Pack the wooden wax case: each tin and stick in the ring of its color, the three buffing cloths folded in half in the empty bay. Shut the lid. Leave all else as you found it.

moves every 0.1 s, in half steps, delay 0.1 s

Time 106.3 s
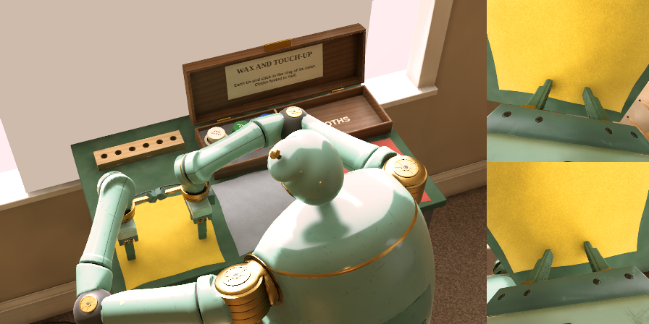C546 R464870549500600500465500594060e524816588 L420868532500600501535501406060e416832462

hold
hold
hold
R500504500500500500493 L503504499500500500494
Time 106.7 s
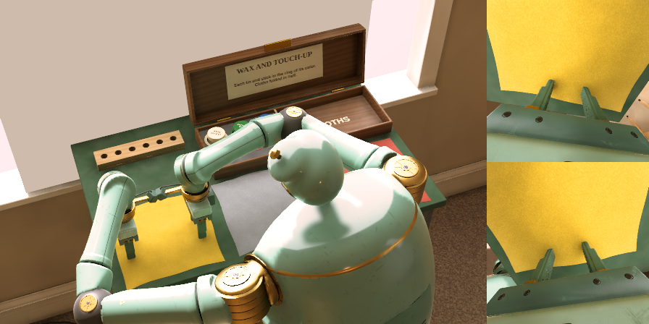C546 R464870548500600500465500594053e524816588 L420868532500600500535500406052e416832462

hold
hold
R500504500500500500493 L500504500499500497494
hold
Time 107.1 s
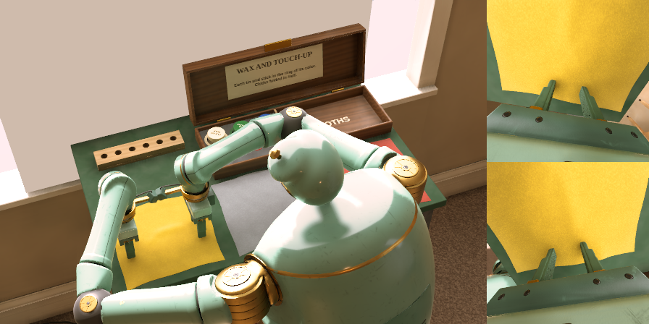C546 R464870549500600500465500594041e524816588 L420868532499600500535501406042e416832462

hold
R500504500500500500493 L501504498500500500493
hold
hold
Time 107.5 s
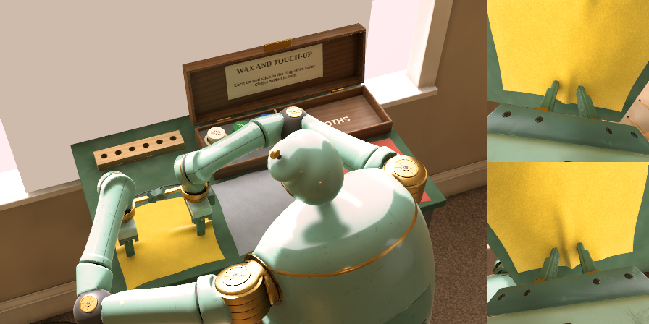C546 R464870549500600500465500594035e524816588 L420868532500600501535501406035e416832462

R500504500500500500494 L500504500498500499494
hold
hold
R500504500500500500492 L501504498500500500493
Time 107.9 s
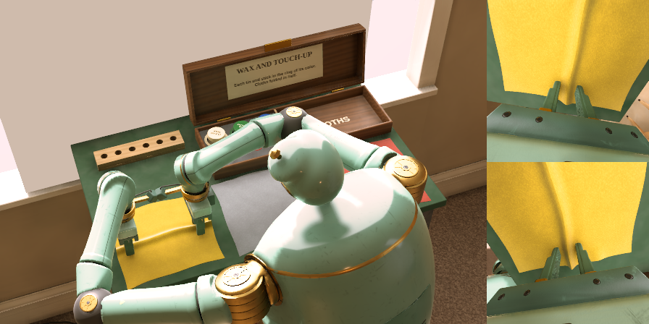C546 R464870549500600500465500594030e524816588 L420868532500600500535500406029e416832462

hold
hold
R502504501500500500494 L501504498498500499494
hold
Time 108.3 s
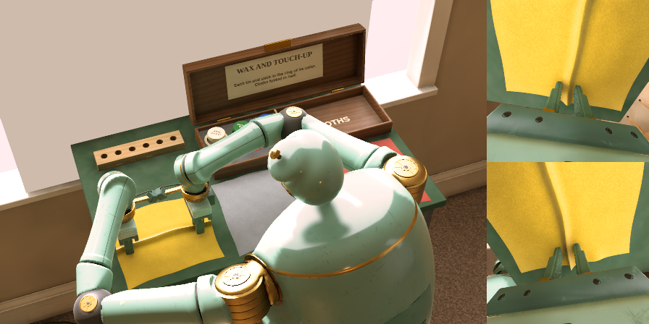C546 R464870549500600500465500594018e524816588 L420868532500600500535500406018e416832462

hold
R500504500500500500492 L501504498500500500492
hold
hold
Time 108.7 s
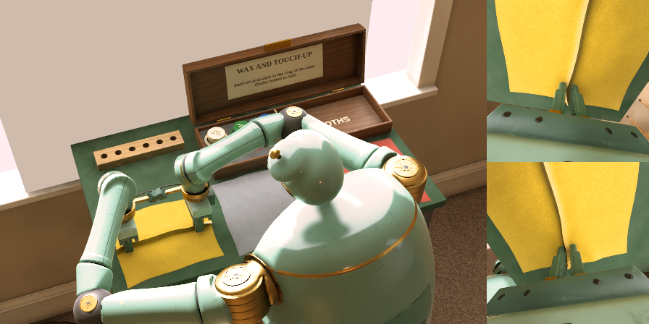C546 R464870549500600500465500594010e524816588 L420868532499600500535501406010e416832462

R500502500500500500497 L501504498499500497497
hold
L500504500500500500500
R500504500500500500495
